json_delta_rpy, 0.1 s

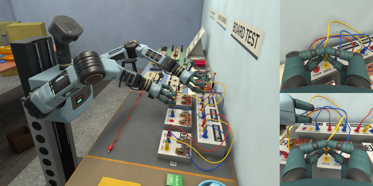R 582 53 107, 91 7 -40, 8 -100 0, 0, tips 19 -4 109, 19 8 109, -19 11 129, -19 -12 130. L 721 141 135, 86 -31 -41, -35 -94 -2, 0, tips 19 4 109, 19 -8 109, -19 -15 131, -19 8 128. Base. Camera 612 -814 539, -21 88 -43, 97 22 -1

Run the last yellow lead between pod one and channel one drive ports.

{"right": {"position": {"x": -1.4, "y": 0.0, "z": -4.1}}, "left": {"position": {"x": -1.4, "y": 0.5, "z": -4.1}, "rotation": {"roll": 0.3, "pitch": 0.0, "yaw": 0.1}}}
